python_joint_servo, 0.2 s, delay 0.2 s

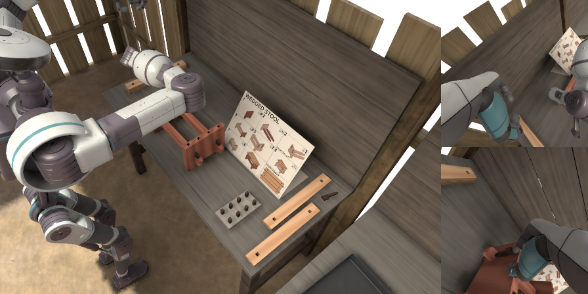R joints 100 -1 -104 95 48 -105 87, 612 177 184, 1 -45 -89, 100 -1 2, 16, tips 22 33 153, 23 83 155, 9 54 93. L joints 103 78 -63 112 93 -77 10, 604 399 512, 0 0 -100, -91 42 0, 19, tips 24 -31 133, 26 -86 135, 8 -54 93. Torso joints 531. Base. Camera 49 -942 1323, 38 48 -79, 78 -62 0
right.servo_j([1.743, -0.010, -1.808, 1.653, 0.832, -1.838, 1.525])
right.gripper.move(0.016)
right.move_thumb(0.022, 0.033, 0.153)
right.move_index(0.023, 0.083, 0.155)
right.move_middle(0.009, 0.054, 0.093)
left.servo_j([1.789, 1.368, -1.093, 1.959, 1.622, -1.340, 0.173])
left.gripper.move(0.019)
left.move_thumb(0.024, -0.031, 0.133)
left.move_index(0.026, -0.086, 0.135)
left.move_middle(0.008, -0.054, 0.093)
torso.move(0.531)
base.move(0.000, 0.000, 0.000)

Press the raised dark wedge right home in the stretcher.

right.servo_j([1.733, -0.003, -1.815, 1.649, 0.830, -1.827, 1.521])
right.gripper.move(0.015)
right.move_thumb(0.020, 0.033, 0.153)
right.move_middle(0.009, 0.054, 0.092)
left.servo_j([1.794, 1.365, -1.090, 1.956, 1.622, -1.343, 0.173])
left.move_thumb(0.024, -0.030, 0.133)
left.move_middle(0.008, -0.054, 0.092)
torso.move(0.530)
